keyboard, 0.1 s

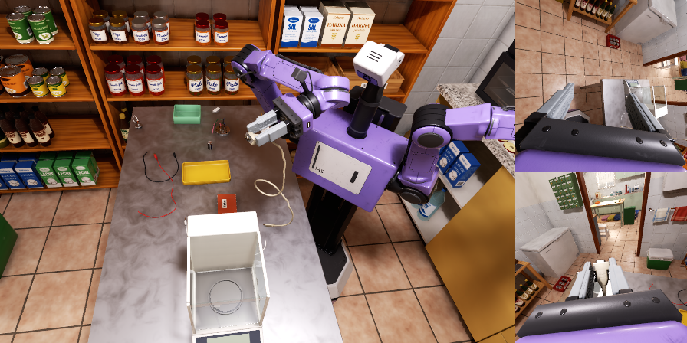R 38 479 547, -84 27 -47, -49 0 87, 30. L 676 518 380, -42 75 -51, -90 -43 11, 94. Base. Camera 1049, 6 74 67, 100 -8 0

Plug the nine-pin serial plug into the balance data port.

R> d10 f24 s4 i1 e1 l1 x10
